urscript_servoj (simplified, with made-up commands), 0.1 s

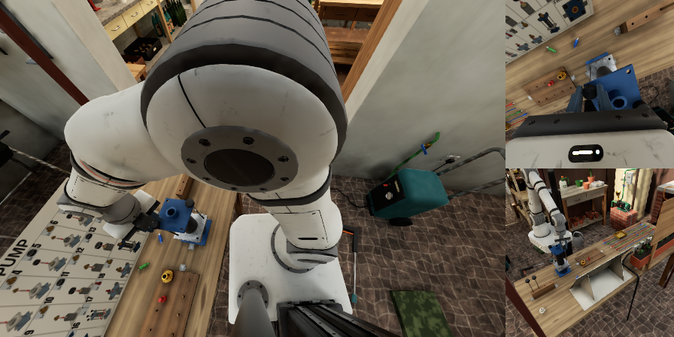R joints -81 16 117 0 48 -157, 128 437 272, 0 -1 -100, 85 -52 0, 25. Torso joints 532. Base. Camera -8 146 788, 52 -3 -85, -5 -100 0
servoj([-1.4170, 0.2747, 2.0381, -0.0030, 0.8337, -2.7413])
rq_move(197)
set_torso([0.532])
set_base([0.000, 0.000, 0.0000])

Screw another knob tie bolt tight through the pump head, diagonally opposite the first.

servoj([-1.4189, 0.2757, 2.0374, 0.0000, 0.8341, -2.2704])
rq_move(255)
set_base([0.000, 0.000, 0.0002])
